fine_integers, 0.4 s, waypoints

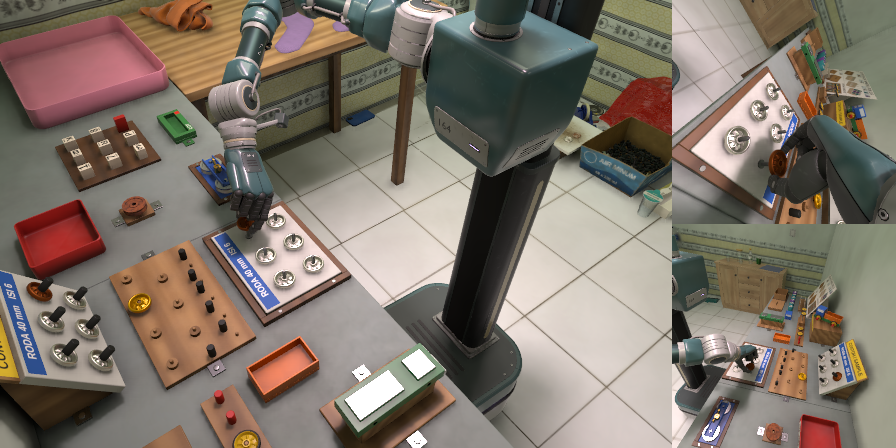R 448 -160 59, 38 5 -92, -7 100 2, 21, tips 16 20 124, 15 68 125, 6 45 63, -10 42 56, -22 42 51. Base. Camera 680 523 765, -37 -59 -71, -84 54 0
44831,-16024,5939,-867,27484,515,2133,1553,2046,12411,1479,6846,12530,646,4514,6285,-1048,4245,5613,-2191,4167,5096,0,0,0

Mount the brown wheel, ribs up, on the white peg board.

44894,-16141,4913,-872,27494,508,632,1655,3795,12022,1728,5145,12079,648,4440,6250,-1070,4270,5583,-2118,4081,5157,-2,-12,-1
